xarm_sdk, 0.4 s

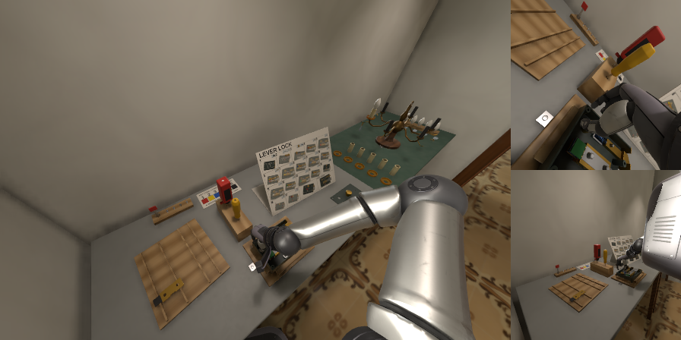R 390 -70 898, -3 5 -100, 91 42 -1, 14, tips 13 20 104, 13 58 105, 5 37 62, -8 34 55. Base. Camera 133 -17 1505, 72 -13 -68, -17 -98 0
arm.set_servo_cartesian([390.1, -70.2, 898.4, -179.7, -3.3, 114.7])
arm.set_gripper_position(151)
arm.move_thumb(12.7, 20.5, 104.1)
arm.move_index(12.9, 58.1, 104.9)
arm.move_middle(5.5, 36.8, 62.2)
arm.move_ring(-8.4, 33.7, 55.3)
base.move(0.0, 0.0, 0.0)

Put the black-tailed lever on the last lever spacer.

arm.set_servo_cartesian([348.1, 41.7, 876.7, -180.0, -2.5, 117.7])
arm.set_gripper_position(147)
arm.move_thumb(12.8, 20.4, 104.1)
arm.move_index(12.8, 58.0, 104.8)
arm.move_middle(5.4, 36.7, 61.6)
arm.move_ring(-8.4, 33.3, 55.0)
